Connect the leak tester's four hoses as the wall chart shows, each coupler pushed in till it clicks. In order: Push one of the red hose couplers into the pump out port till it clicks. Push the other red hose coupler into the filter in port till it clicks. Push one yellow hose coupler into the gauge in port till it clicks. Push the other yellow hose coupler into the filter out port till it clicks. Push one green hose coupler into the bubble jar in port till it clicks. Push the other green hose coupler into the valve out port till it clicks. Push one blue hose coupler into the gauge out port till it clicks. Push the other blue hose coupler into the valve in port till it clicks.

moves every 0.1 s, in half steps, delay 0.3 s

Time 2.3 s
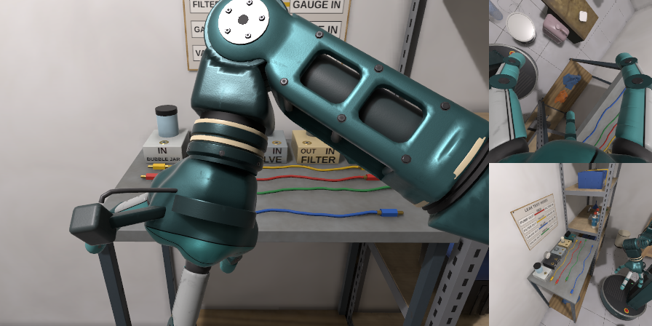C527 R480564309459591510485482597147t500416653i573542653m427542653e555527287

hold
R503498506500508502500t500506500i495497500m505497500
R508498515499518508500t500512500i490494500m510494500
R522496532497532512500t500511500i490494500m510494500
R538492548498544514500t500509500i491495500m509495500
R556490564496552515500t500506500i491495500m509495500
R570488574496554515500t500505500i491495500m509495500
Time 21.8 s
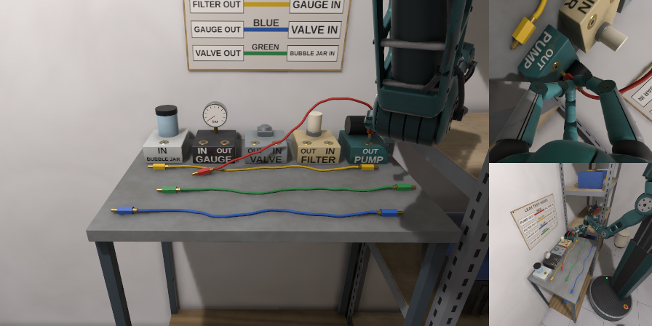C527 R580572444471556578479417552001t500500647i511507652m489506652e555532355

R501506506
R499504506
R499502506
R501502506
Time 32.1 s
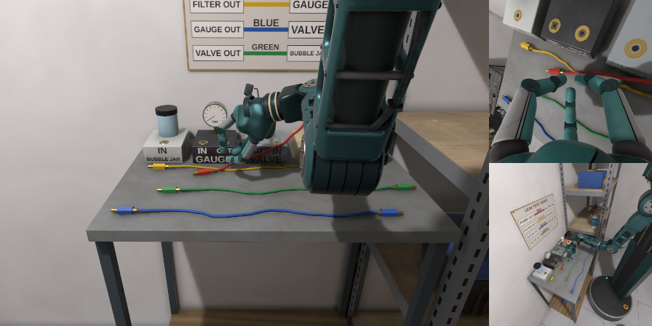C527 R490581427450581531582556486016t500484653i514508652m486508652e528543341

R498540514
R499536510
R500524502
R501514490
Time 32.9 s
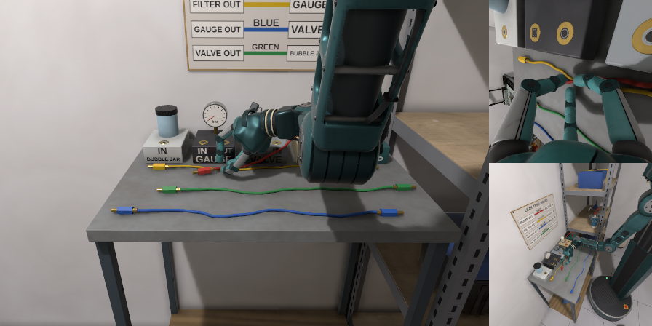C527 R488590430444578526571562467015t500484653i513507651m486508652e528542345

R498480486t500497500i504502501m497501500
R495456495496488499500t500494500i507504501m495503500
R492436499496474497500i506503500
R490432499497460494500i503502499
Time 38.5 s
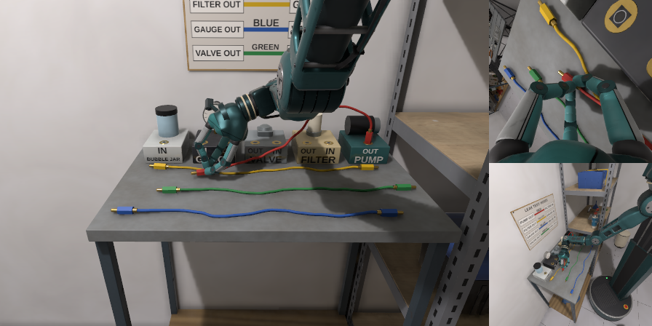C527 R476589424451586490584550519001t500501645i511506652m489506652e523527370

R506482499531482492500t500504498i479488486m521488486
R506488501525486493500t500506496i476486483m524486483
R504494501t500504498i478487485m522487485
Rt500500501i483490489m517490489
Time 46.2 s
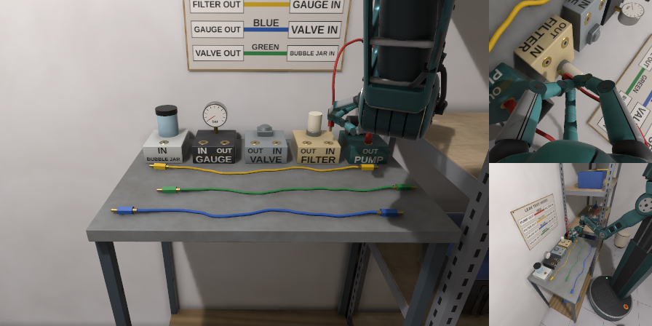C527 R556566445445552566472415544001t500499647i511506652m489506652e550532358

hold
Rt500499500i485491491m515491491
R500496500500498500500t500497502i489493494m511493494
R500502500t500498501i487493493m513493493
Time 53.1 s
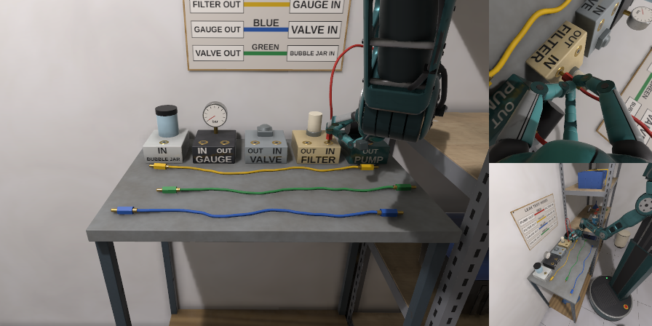C527 R556575445445551566473414543001t500501646i511506653m489506653e550532358

R500510500t500502498i479488485m521488485
R500516498t500501499i481489487m519489487
R500520498t500499500i482490488m518490488
R498518500i483490489m517490489
R500510500t500496502i488493492m512493492
R498504500t500488505i497498497m503498497
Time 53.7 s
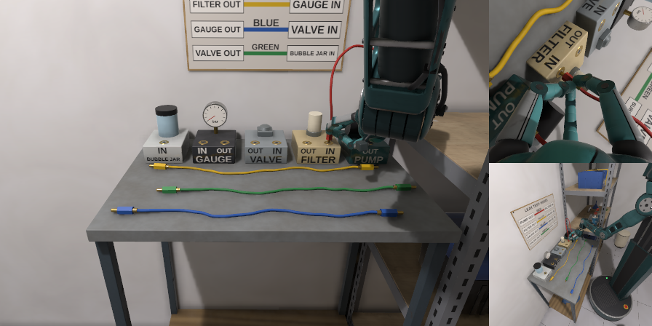C527 R556576445445551566473414543001t500501646i511506652m489506652e550532358

R498502500t500484506i503502500m496502500
R498500500t500486505i504503500m495503500
R500498500i504503501m495503501
R500494500498500498500m497502501
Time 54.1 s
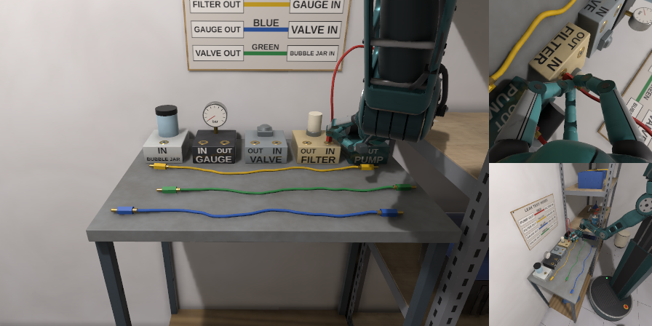C527 R556577445445551566473414543003t500496647i511507652m489506652e550532358

R498490502491498489500i502501501m500500501
R495484505481496480500
R493482507477496477500i499500500
R493482509475496475500
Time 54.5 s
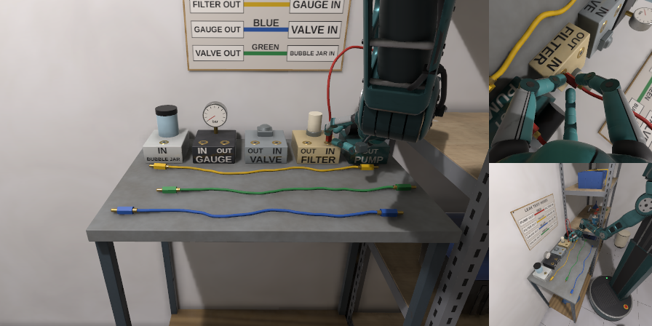C527 R556577445445552565472415544019t500483652i516509652m484509652e550532358

R493484509475496475500
R493484507475496475500
R493488505477496475500
R493490507477498477500
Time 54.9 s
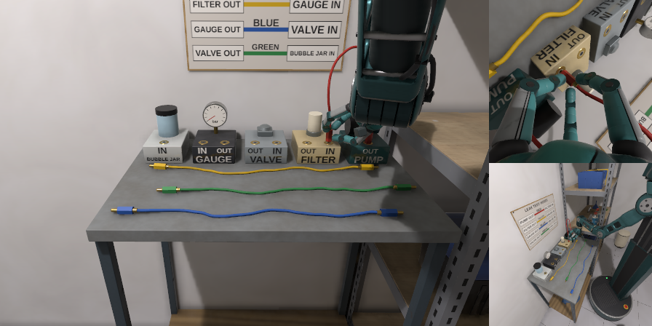C527 R555574446453569555458428555019t500482652i516509653m485509653e548528364

R497494504486498486500
hold
R500500498500500498500
R500498500t500503500i497498500m503498500
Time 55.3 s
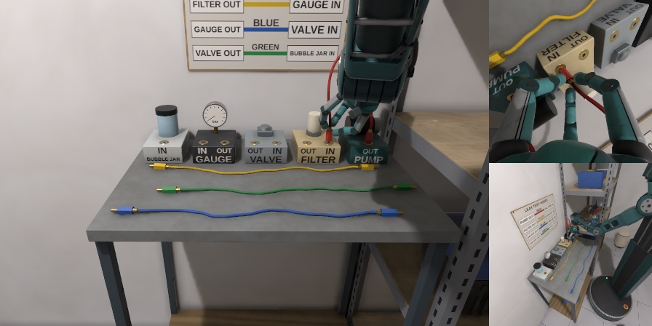C527 R554571447466585540446447565018t500482652i516509653m485509653e544522373

Rt500505500i495497500m505497500
Rt500505500m505497500
Rt500505500i495497500m506497499
Rt500500499i495497500m506497500
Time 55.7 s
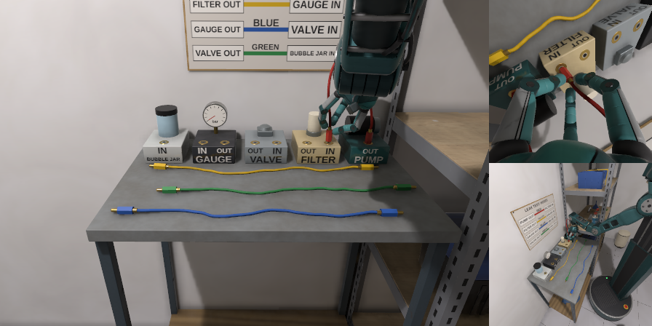C527 R554571447468587538444450566017t500483652i515509653m485509653e544521374

Rt500499499i497498499m505497499
Rt500499500i499499499m506496499
Ri496498498m504498498
Rt500505498i490494495m509495495
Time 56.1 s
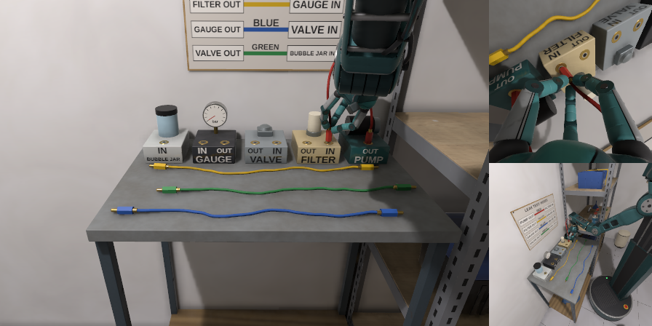C527 R554571447468587538444450566007t500487653i511506654m490506654e544521374

Rm510494494
Rt500505498i490494495
R500502500
hold
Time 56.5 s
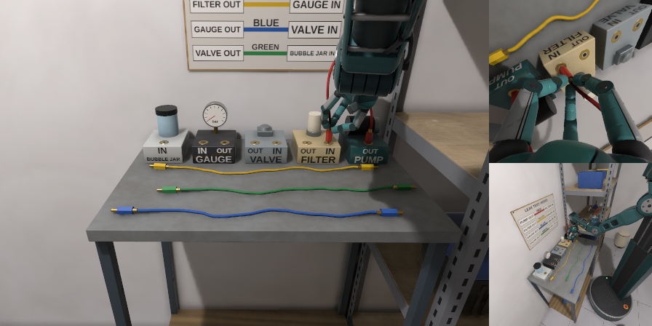C527 R554571447468587539444450566006t500487652i511506653m491505654e544521374

R500504500
R500506500i490494495
R500508500
R500512498
R502516498498500500500
R502520498
R502524500
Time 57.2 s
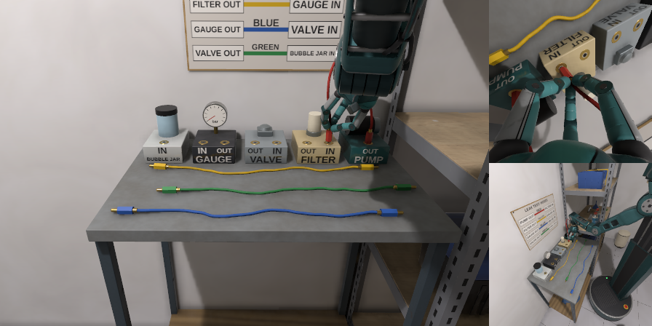C527 R554571447468586539444450566003t500491651i510506653m492505654e544521374

R500528498
R498530498
R498532500t500502499i488493494m511494494
R498530500t500503499i487492493m512493493
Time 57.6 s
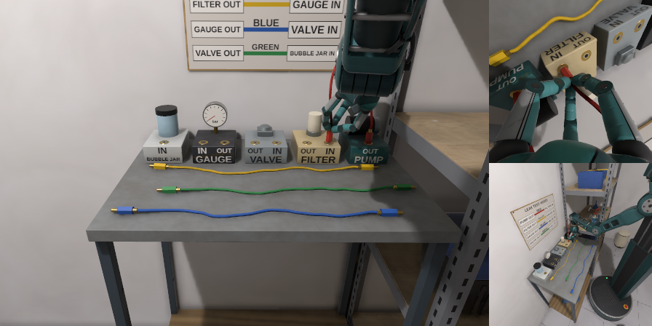C527 R555572447468586539444449566003t500491650i510506653m492505653e544521374

R498532498t500503498i486492492m514492492
Rt500504498i484491491m515491491
Ri483490490m516491490
Rt500503499i482489489m517490489
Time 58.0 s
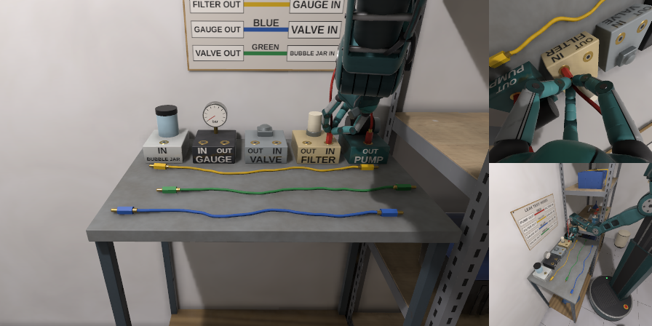C527 R555573447468586539444449565003t500492650i511506653m491505654e544521374

hold
hold
R496512500t500502500i482490490m517490490
R496500500t500498501i488493493m511494493
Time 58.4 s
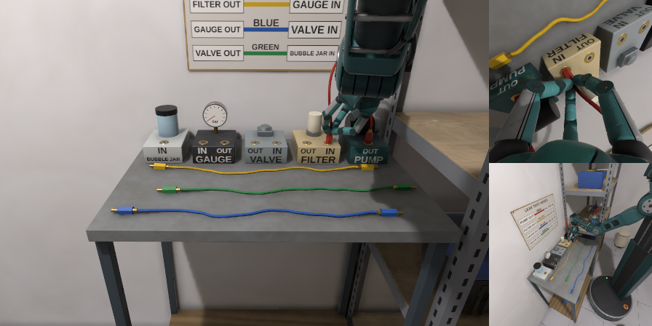C527 R555574447468586539444449565002t500495648i511507654m491505653e544522373

R496494500t500489503i499500497m499501497
R496490500t500484504i507504499m491505499
R498488500t500484504i508505499m489506499
R502488498i508505500m490506500
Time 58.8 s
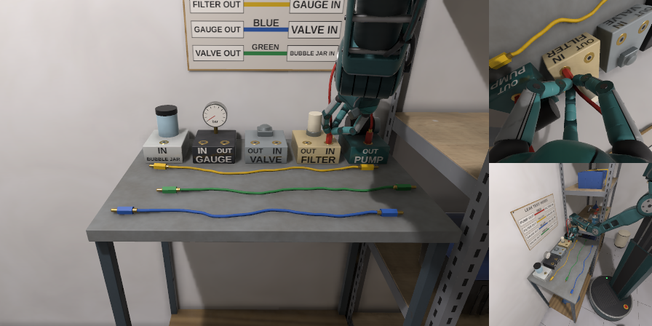C527 R555574447468587538444450566003t500494649i511507654m491505653e544522373

R505494493504500503500t500497500i504502500m495503500
R511496489511500509500m499501500
R519494477516500514500
R524490469522502517500
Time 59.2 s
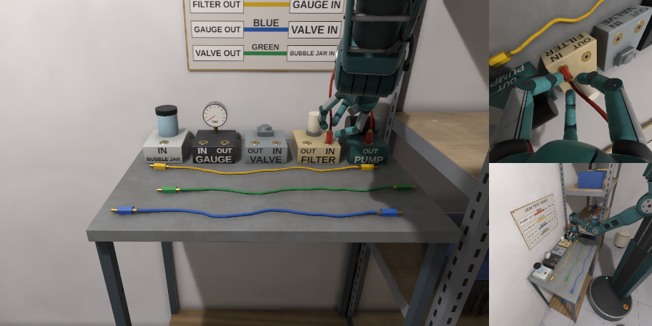C527 R555571446468587538444450566028t500477653i519511652m481511652e544521374

R506492463520510518500
R477500464516520514500
R436512470510532519500
R400526476505540528500
